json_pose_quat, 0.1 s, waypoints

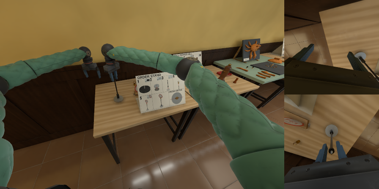R 785 300 228, 0 0 -100, -88 48 0, 29. L 880 539 183, 0 0 -100, 0 -100 0, 110. Camera 151 16 617, 76 7 -64, 10 -100 0
{"right": {"position": [0.785, 0.300, 0.228], "rotation": [0.001, -0.512, 0.859, -0.001], "gripper": 0.029}, "left": {"position": [0.880, 0.539, 0.183], "rotation": [0.001, -1.000, 0.001, 0.001], "gripper": 0.110}}

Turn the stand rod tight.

{"right": {"position": [0.786, 0.300, 0.228], "rotation": [0.000, -0.532, 0.847, -0.001]}}
